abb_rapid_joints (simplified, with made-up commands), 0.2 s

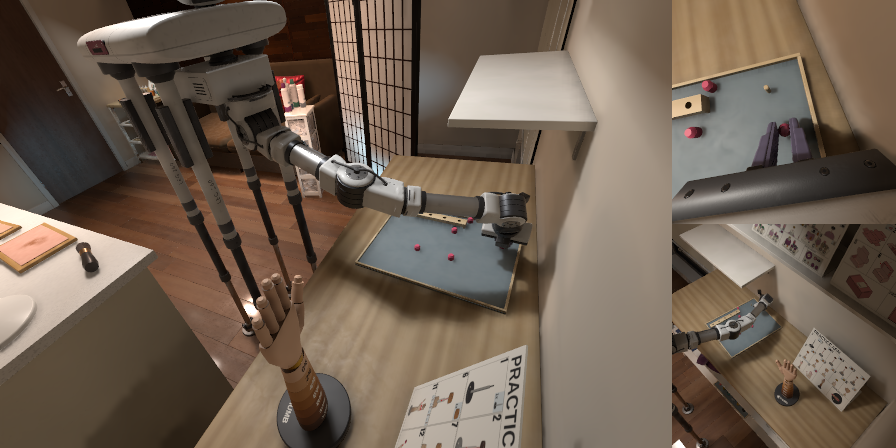R joints 7 74 -87 40 -72 68 -73, 887 276 35, -7 53 -85, 99 14 1, 17. Torso joints 663. Base. Camera 1012 -512 680, -57 56 -60, 76 63 -14
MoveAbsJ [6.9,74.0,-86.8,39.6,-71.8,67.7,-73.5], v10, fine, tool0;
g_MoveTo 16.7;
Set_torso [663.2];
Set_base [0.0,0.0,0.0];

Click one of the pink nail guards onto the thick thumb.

MoveAbsJ [10.1,77.0,-86.4,42.4,-71.3,71.1,-72.3], v300, fine, tool0;
g_MoveTo 0.3;
Set_base [-0.1,-0.1,0.0];
